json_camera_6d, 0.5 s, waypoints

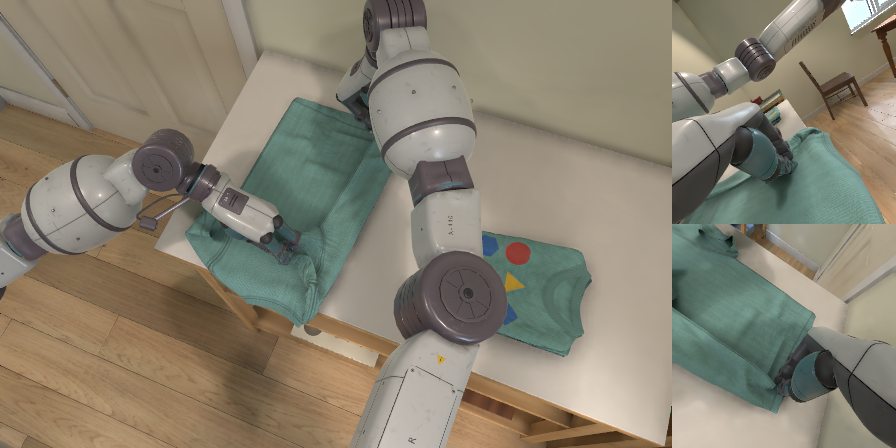R 86 -194 1093, 44 53 73, -79 -16 59, 0, tips 19 53 153, 31 64 156, 6 63 154. L -96 48 990, 42 51 76, -81 -18 56, 0, tips 22 -49 154, 31 -65 155, 5 -60 154. Base. Camera 1743, -6 -39 -92
{"right": {"position": [0.086, -0.194, 1.093], "rotation": [-0.432, 0.833, -0.346, -0.788, -0.162, 0.594], "gripper": 0.000, "thumb": [0.019, 0.053, 0.153], "index": [0.031, 0.064, 0.156], "middle": [0.006, 0.063, 0.154]}, "left": {"position": [-0.096, 0.048, 0.990], "rotation": [-0.420, 0.844, -0.333, -0.807, -0.179, 0.563], "gripper": 0.000, "thumb": [0.022, -0.049, 0.154], "index": [0.031, -0.065, 0.155], "middle": [0.005, -0.060, 0.154]}, "base": [0.000, 0.000, 0.000]}

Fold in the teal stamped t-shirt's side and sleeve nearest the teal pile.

{"right": {"position": [0.084, -0.194, 1.096], "rotation": [-0.433, 0.833, -0.344, -0.772, -0.146, 0.619], "gripper": 0.000, "thumb": [0.026, 0.087, 0.137], "index": [0.028, 0.038, 0.143], "middle": [0.007, 0.053, 0.149]}, "left": {"position": [-0.104, 0.050, 0.996], "rotation": [-0.434, 0.837, -0.333, -0.791, -0.178, 0.585], "gripper": 0.000, "thumb": [0.026, -0.085, 0.137], "index": [0.028, -0.040, 0.144], "middle": [0.007, -0.049, 0.148]}, "base": [0.000, 0.000, 0.000]}
